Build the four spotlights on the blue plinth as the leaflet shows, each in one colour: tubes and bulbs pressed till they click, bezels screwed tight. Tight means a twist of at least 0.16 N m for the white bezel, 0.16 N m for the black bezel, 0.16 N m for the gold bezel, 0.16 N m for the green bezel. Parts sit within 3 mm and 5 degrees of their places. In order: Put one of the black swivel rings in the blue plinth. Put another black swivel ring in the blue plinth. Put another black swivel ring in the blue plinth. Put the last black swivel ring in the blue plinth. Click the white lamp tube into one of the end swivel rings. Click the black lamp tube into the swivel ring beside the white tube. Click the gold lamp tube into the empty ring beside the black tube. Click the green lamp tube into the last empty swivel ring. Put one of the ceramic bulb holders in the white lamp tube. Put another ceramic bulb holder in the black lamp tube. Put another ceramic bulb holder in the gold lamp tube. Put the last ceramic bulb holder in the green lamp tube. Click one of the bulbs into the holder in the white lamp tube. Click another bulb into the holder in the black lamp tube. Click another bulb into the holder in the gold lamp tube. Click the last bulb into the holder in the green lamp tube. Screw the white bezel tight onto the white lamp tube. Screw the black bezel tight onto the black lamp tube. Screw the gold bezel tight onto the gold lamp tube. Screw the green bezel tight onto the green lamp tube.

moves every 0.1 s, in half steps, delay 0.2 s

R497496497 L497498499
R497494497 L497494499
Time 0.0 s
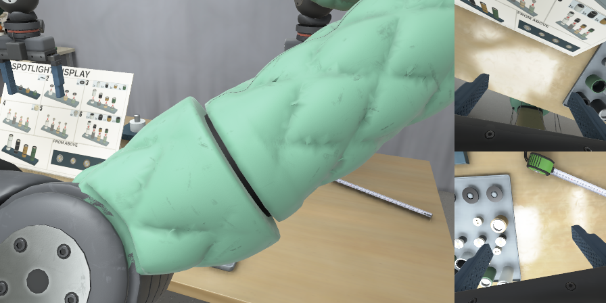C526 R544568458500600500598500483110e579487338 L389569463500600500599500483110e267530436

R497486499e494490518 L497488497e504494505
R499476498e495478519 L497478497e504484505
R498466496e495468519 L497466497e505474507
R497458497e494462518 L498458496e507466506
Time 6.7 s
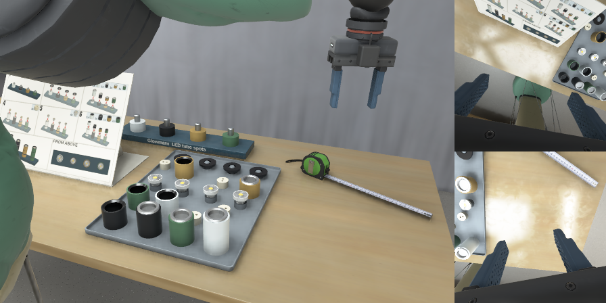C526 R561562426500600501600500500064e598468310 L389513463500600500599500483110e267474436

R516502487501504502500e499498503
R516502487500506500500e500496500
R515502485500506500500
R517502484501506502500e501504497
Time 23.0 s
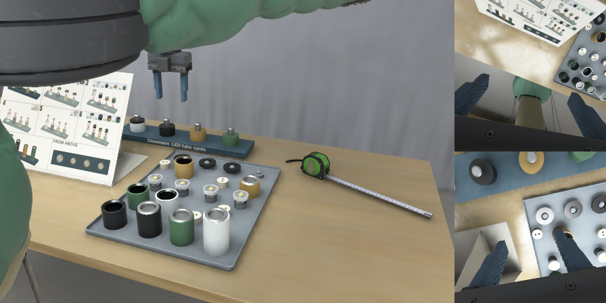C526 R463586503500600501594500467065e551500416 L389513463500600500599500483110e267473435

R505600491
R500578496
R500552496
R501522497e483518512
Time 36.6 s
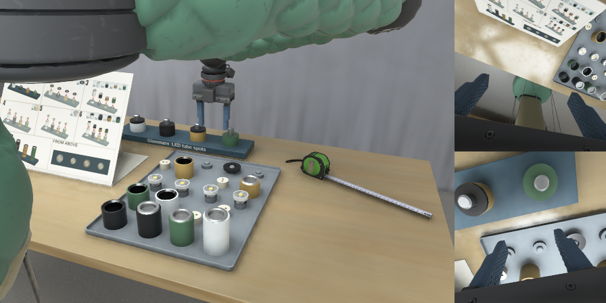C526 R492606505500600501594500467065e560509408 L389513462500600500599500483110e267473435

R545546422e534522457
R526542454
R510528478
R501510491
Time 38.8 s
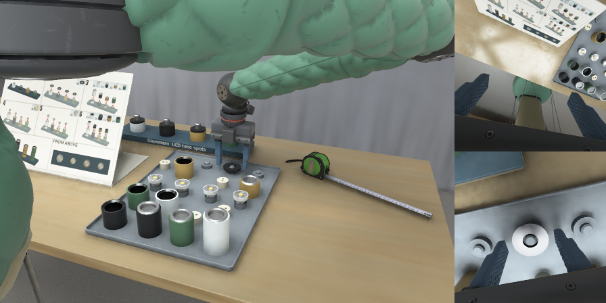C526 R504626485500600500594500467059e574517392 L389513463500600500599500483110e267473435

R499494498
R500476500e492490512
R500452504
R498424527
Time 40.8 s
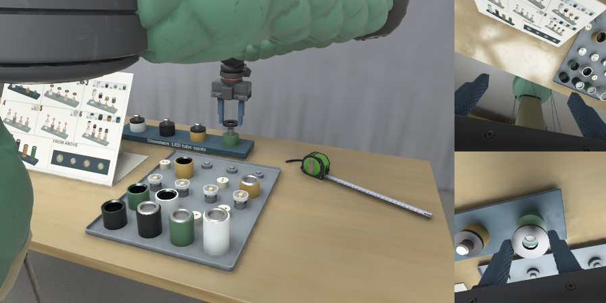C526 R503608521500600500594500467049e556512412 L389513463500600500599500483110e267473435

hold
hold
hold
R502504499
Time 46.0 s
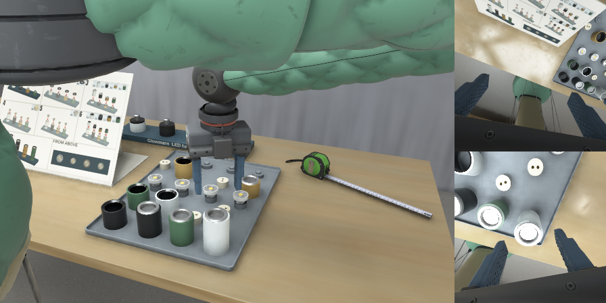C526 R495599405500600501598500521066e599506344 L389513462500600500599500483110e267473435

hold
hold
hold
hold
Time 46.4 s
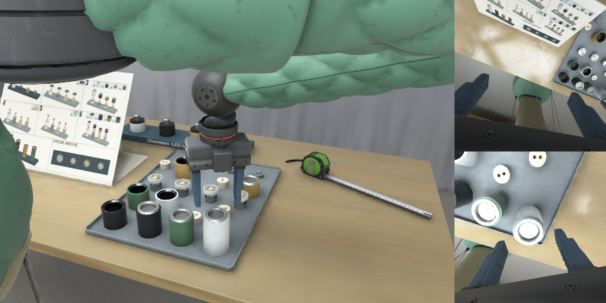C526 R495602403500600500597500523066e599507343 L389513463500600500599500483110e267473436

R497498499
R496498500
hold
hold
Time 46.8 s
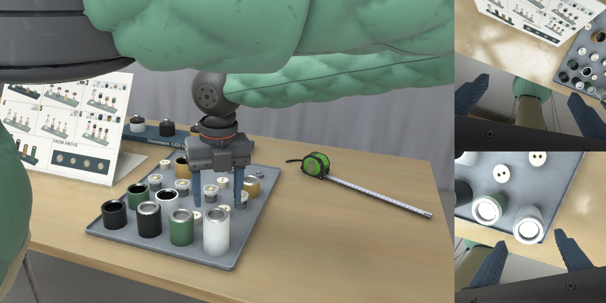C526 R495602402500600500597500522066e599507343 L389513462500600500599500483110e267473436

hold
R498498496
R497512497
R497530499
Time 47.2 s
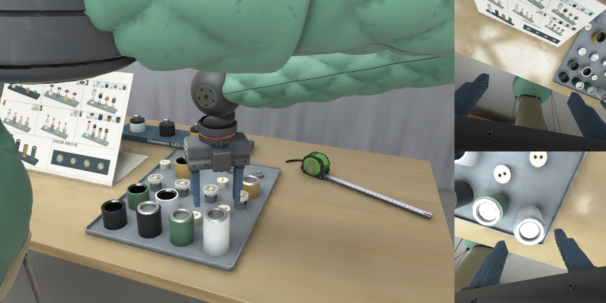C526 R495602402500600500597500523066e598507344 L389513463500600500599500483110e267473436

R498544501
R498548501
R497538499
R497522497500500500474
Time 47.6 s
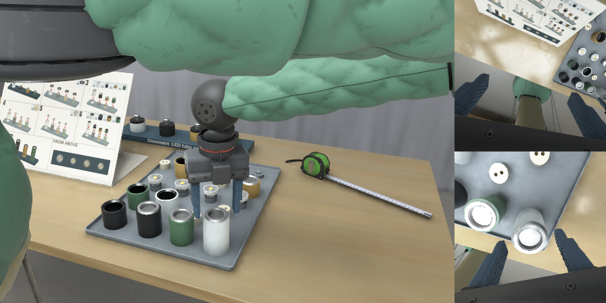C526 R494610403500600500597500523066e598510345 L389513463500600500599500483110e267473436

R497510499e496498517
hold
hold
hold
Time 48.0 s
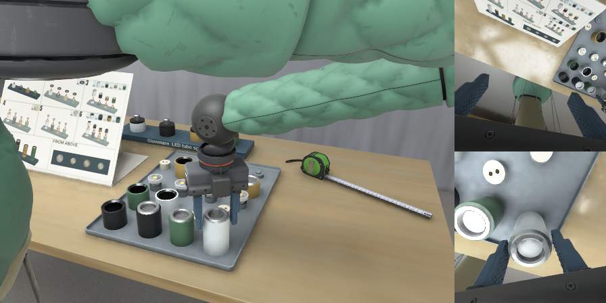C526 R494615403500600500597500523052e597512348 L389513463500600500599500483110e267473436

hold
R499494498
R498476496
R496454500
R489426515500502500500
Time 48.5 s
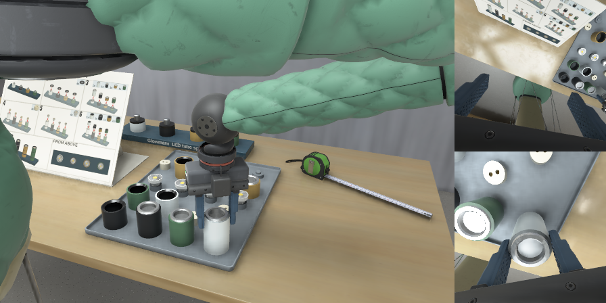C526 R494615403500600500597500523051e597512348 L389513463500600500599500483110e267473436

R481404532500504500500
R472396556500506500500e482458555
R463404572500508500500e475458578
R456412586499510498500e466458593
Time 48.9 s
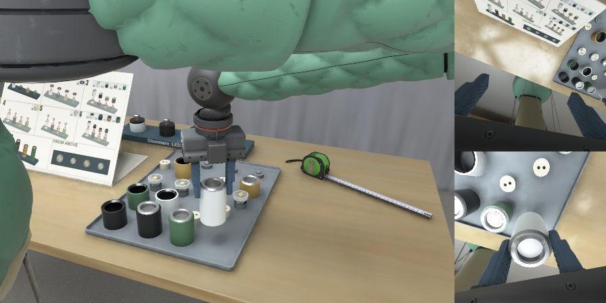C526 R492598408500600500598500520051e597507348 L389513462500600500599500483110e267473435

R452420592500510500500e460460595
R450426597500510500500
R451434599502512499500
R450440602502512499500
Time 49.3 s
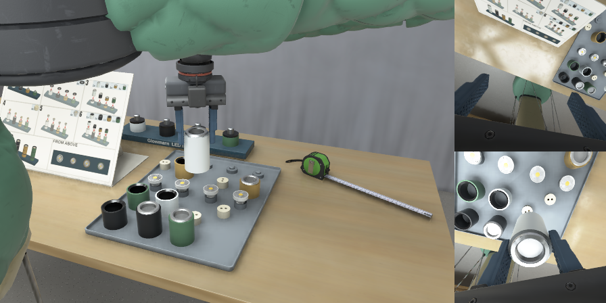C526 R483580428500600499599500513051e591497365 L389513463500600500598500483110e267473436

R447444605501512502500e440472593
R447446605501512502500e434474591
R448446607502512499500e433476587
R449450604502512499500e431478582
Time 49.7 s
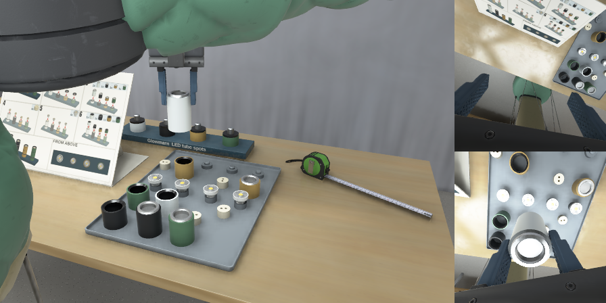C526 R472567451500600499600500504051e580491385 L389513463500600500598500483110e267473435

R449450604502512499500
R449446604502512499500
R450448602503512501500
R453450603503512501500e419486569
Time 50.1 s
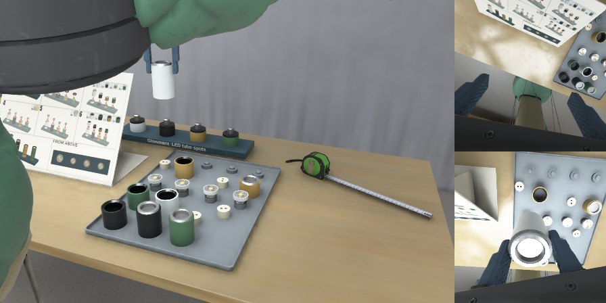C526 R460556476500600499600500494051e565485402 L389513463500600500599500483110e267474435

R452448606502512499500e409484572
R450446606502512499500e404488569
R450450606502512499500e399490565
R453452605502512499500e394494563
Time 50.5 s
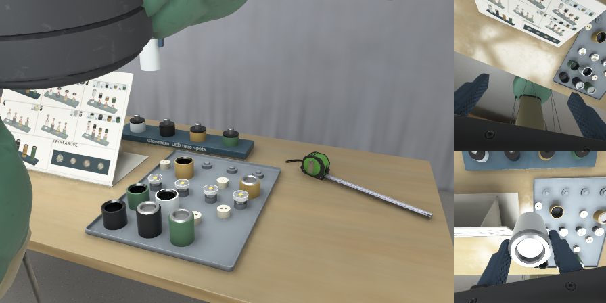C526 R448545499500600499599500485051e548480416 L389513463500600500599500483110e267473435

R450454608503512501500e387500561
R449466611503512501500e374508562
R451480610502512499500e363518561
R453502605502512499500e357532557
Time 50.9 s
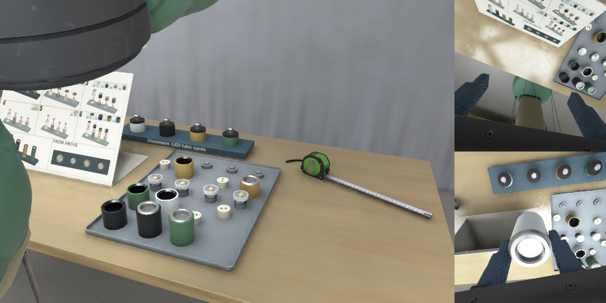C526 R437536524500600499597500476051e527476429 L388513463500600500599500483110e267473435

R458528594504512498500e360544549
R473560564504508498500e392558537
R489584531e432564525
R504606509e464574513
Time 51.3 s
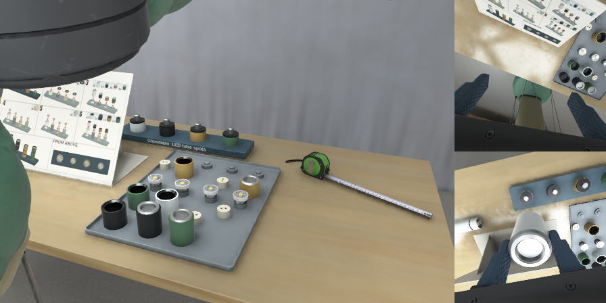C526 R426539546500600499595499468051e500480439 L388513463500600500598500483110e267473435

R508618499e469578513
R507630495e468590512
R501624497e461588510
R498622496e457582507
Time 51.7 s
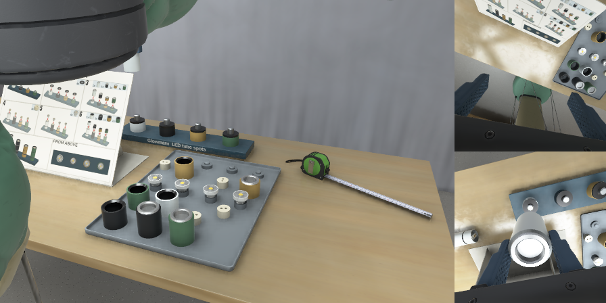C526 R425563549500600500594500467051e495492442 L389513463500600500598500483110e267473436

R498604496e457574505
R502574495e462558503
R505552496
R505522496
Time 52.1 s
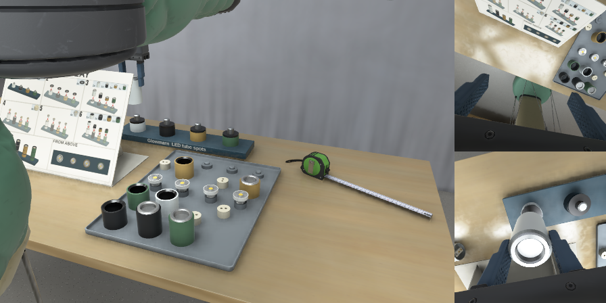C526 R425589549501600500594499467051e493506443 L388513463500600500599500483110e267473435

hold
hold
hold
hold
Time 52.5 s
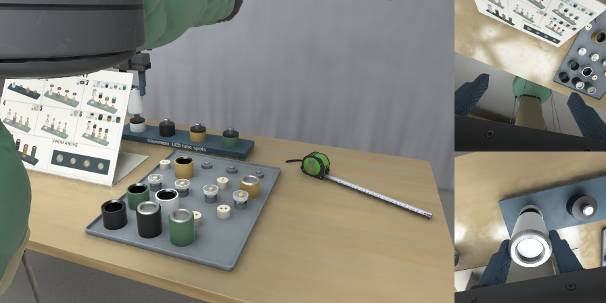C526 R425594549500600500594500467051e492510443 L389513463500600500598500483110e267473436

hold
R505496496
hold
R505494496
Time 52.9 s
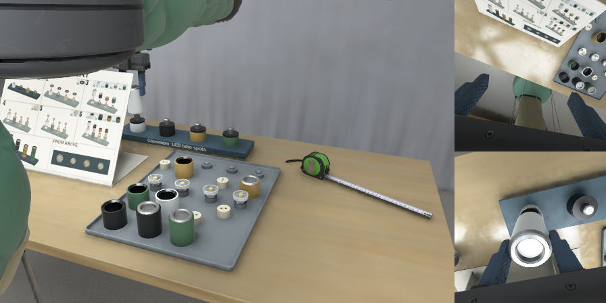C526 R425594549501600500594499467051e492510443 L388513463500600500599500483110e267473435

hold
hold
hold
R501504497
R502512495
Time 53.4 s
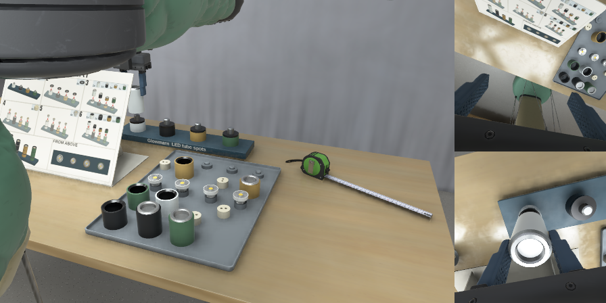C526 R426594549500600500594500467051e493510443 L389513463500600500599500483110e267473436

R502518495
R503518497
R503518497
R503516497
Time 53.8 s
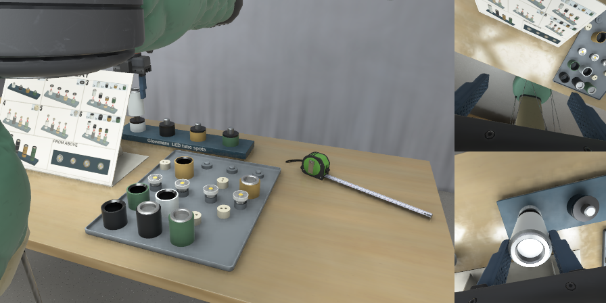C526 R425597549500600500594500467051e492512442 L389513463500600500599500483110e267473436

R501514497
R501514497
R502516495
R502520495
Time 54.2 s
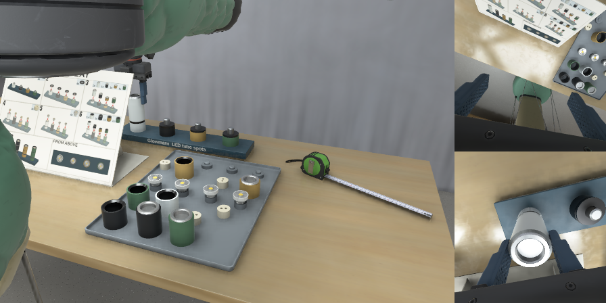C526 R426601549500600500594500467051e491515442 L389513463500600500599500483110e267473436

hold
hold
R502510495
R502502495e471512504
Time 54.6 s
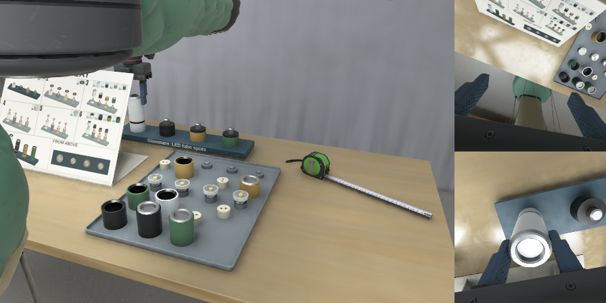C526 R426601549500600501594500467051e491516442 L389513462500600500599500483110e267473436

R502494495e473504503
R502488495
hold
hold
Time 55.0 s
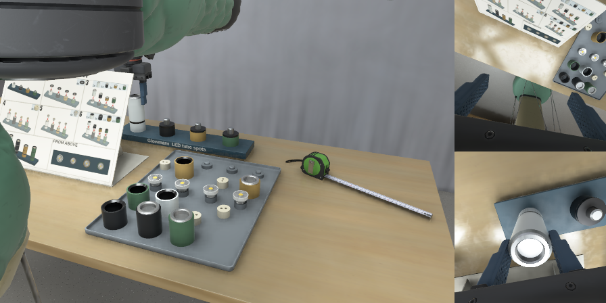C526 R426601549500600500594500467051e491515442 L389513463500600500599500483110e267473436

R502488495500502500513
hold
hold
hold
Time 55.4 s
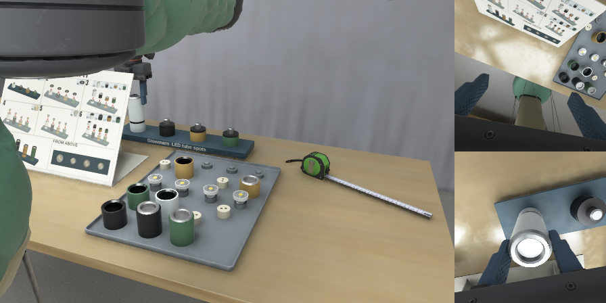C526 R426601549500600500594500467051e492514442 L389513463500600500599500483110e267473435

R502496499
R502480499
R501456497
R501422497
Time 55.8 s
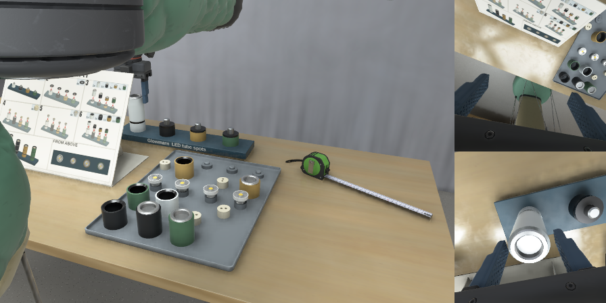C526 R426600548500600500594500467064e492514442 L389513462500600500599500483110e267473436

R502396495e484458504
R502382495e483452505
R502378490498498501500e484452503
R509392466498496501500
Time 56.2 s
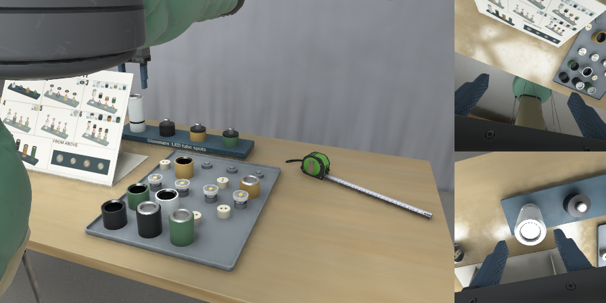C526 R426585549500600500594500466064e495505442 L389513463500600500599500483110e267473436

R516410436500492500500
R527432406500488500500e575466477
R532454386498486501503e586472468
R532474377498486501500e584488467
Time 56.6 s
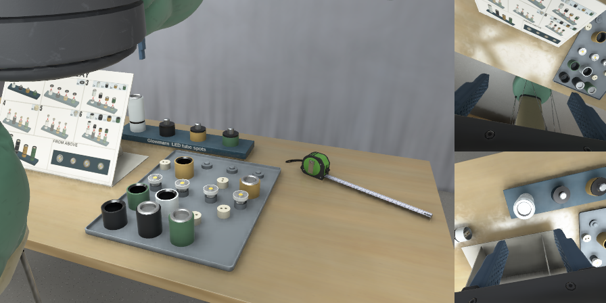C526 R427562541500600500595500470064e505492439 L388513463500600500598500483110e267473436

R531488374498484501500e582494463
R531504374498484501500e574502464
R531510374498484501500e574504460
R531514374497484499500
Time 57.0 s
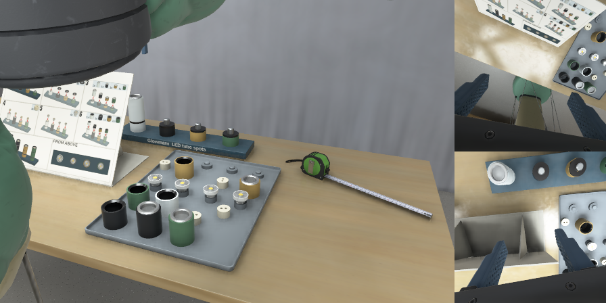C526 R434555516500600501598500481067e528484430 L389513463500600500599500483110e267473435

R534516370497484499500
R534518370498484501500e567512454
R534518370498484501500e563512454
R531518369498484501500e560512453
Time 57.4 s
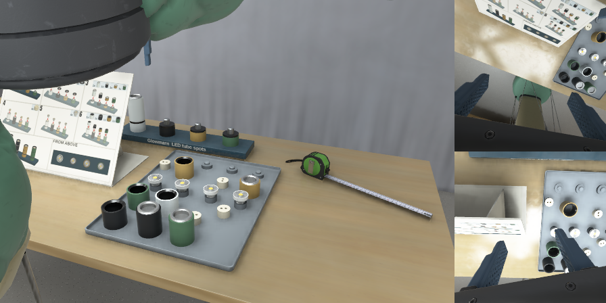C526 R441558489501600501600500493067e545484419 L388513463500600500599500483110e267473435

R531518369498484501500
R532520371497484499500
R533526373497484499500e551520452
R530536376498484501500e548524454
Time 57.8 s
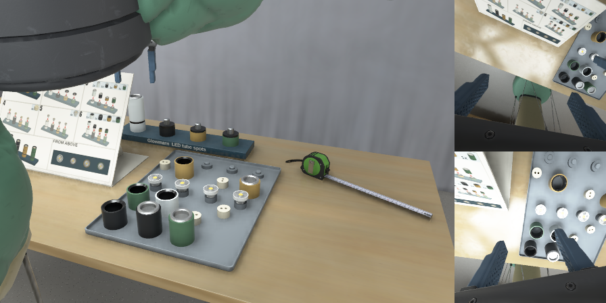C526 R447562461500600501600500505067e560484407 L389513463500600500599500483110e267473435

R531546378498484501500e547530452
R528558388497486499500e539540459
R525572396497488499500e533550466
R518584420498490501500e523556477
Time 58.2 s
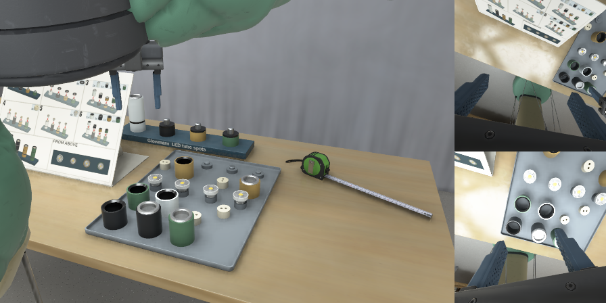C526 R454569434500600501599500517067e571488395 L389513463500600500599500483110e267473435

R513598444500494500500e509558492
R507608471e498564505 Le507504506
R502602490e491562510
R499578498e489550511
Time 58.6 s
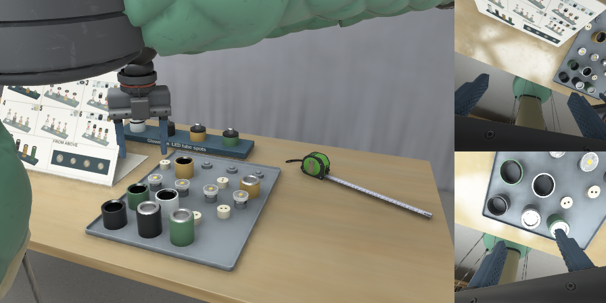C526 R459588417500600500597500524067e577500390 L389513462500600500599500483110e267473435

R498552496e494534507
R498522496e497518503
Re499504503
hold
